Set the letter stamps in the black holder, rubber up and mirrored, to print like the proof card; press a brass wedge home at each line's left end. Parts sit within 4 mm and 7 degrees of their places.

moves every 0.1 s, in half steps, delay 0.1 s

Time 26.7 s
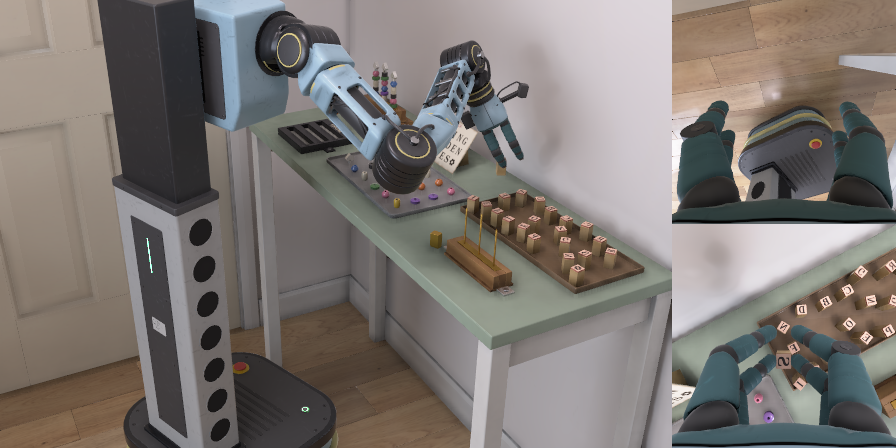C528 R587674648548588500503499400014t519485631i519515631m481515631r481485631e531648581 L389793741500600500595500530112t519566631i519434631m481434631r481566631e377663743

R414500653502418500500m500497500
R406498650502418502500
R398498648503418503500
R391498644504418501500
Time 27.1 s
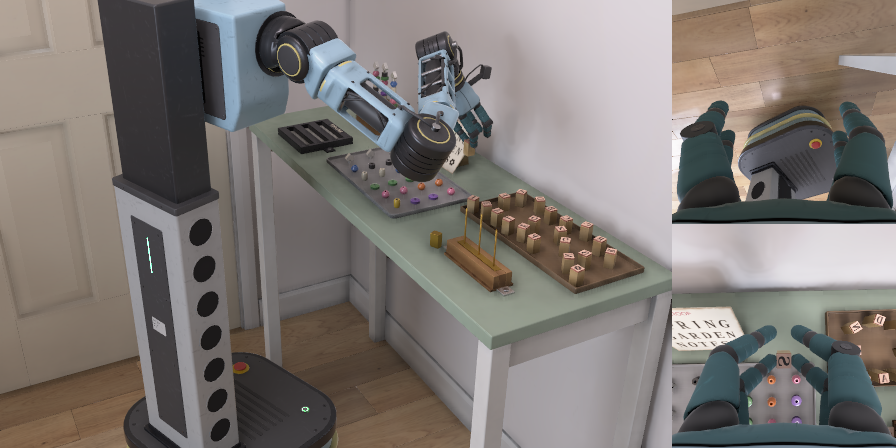C528 R573674674542588521548498412014t519485631i519515631m481515631r481485631e539647591 L389793741500600500595500530112t519566631i519434631m481434631r481566631e377663743

R384498639504418501500
R380498632504418501500m500496499r500504500
R373498626504418501500
R368498621504418501500
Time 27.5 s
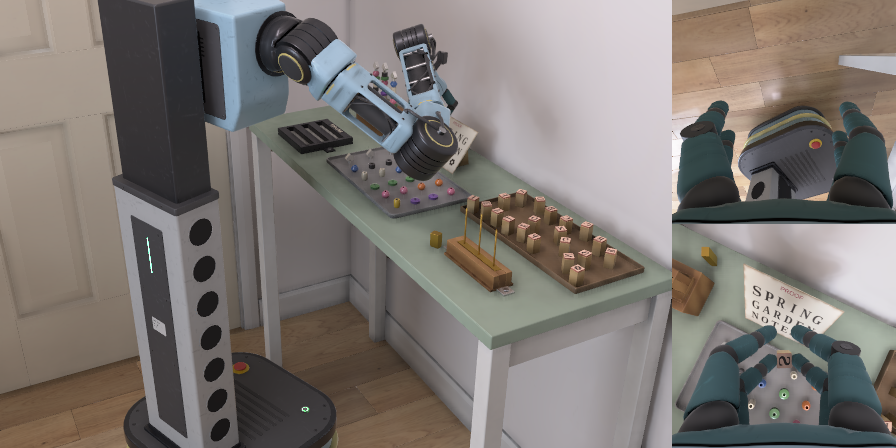C528 R554674699528588538583498444014t519485631i519515631m481516632r481485631e541655607 L389793741500600500595500530112t519566631i519434631m481434631r481566631e377663743

R363498614502418500500r500504499e494516605
R358498606502418500500m500495498e489510606
R354498599502418500500e483506607
R352498591504420501500r500504498e475504605
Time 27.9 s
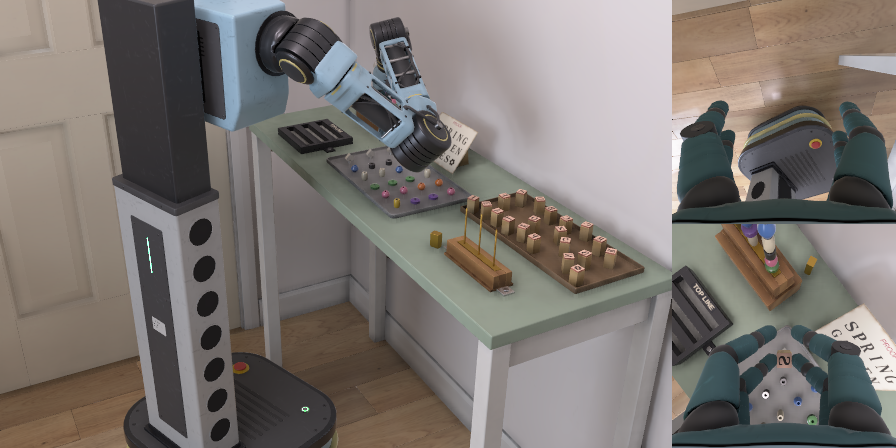C528 R531674719507588546599498488014t519485631i519515631m481516632r481485632e540658626 L389793741500600500595500530112t519566631i519434631m481434631r481566631e377663743

R358504580503426503500e471502596
R373512565503434503500
R409526544502452502500
R444534525502470500500
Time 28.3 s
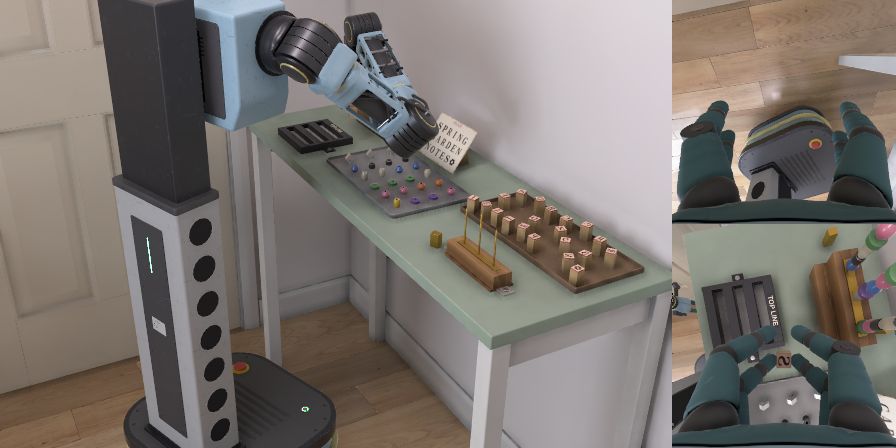C528 R506675734487588545595498531014t519485631i519515631m481515631r481484631e536659643 L389793741500600500595500530112t519566631i519434631m481434631r481566631e377663743

R476528509502486500500r500505498
R489514502
hold
hold
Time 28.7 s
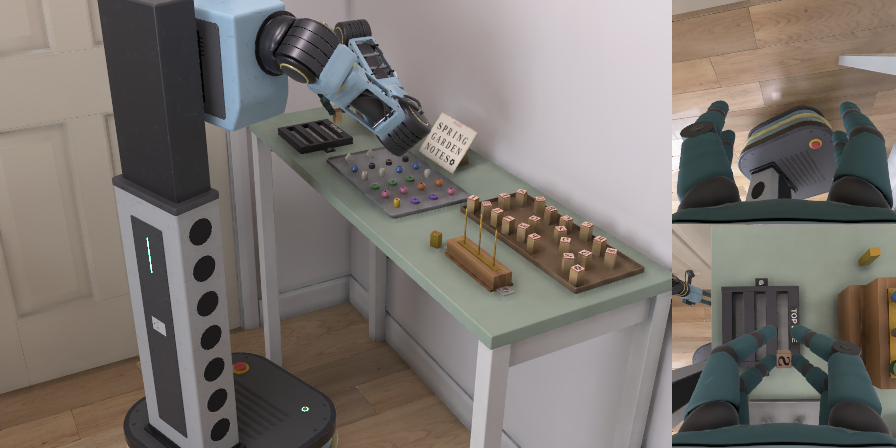C528 R499680737481588543590498544014t519485631i519515631m481515631r481485631e533660646 L389793741500600500595500530112t519566631i519434631m481434631r481566631e377663743

R500500498
R500500498
hold
R501500496
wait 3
